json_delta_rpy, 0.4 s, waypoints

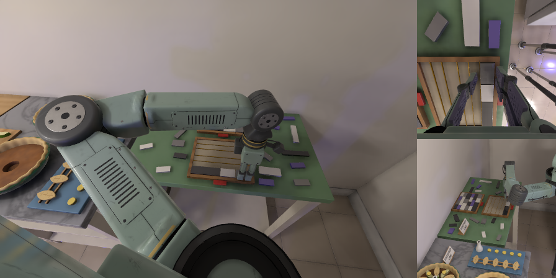R 537 22 846, 0 0 -100, -97 -25 0, 38. Base. Head 22 48. Camera 229 29 1314, 62 25 -74, 37 -93 0

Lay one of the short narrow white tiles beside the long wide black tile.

{"arm": {"position": {"x": 102.3, "y": -6.8, "z": 9.2}, "rotation": {"roll": 0.1, "pitch": -0.2, "yaw": -27.2}}, "base": {"forward": -0.1, "left": 0.1, "turn_left": 0.0}}
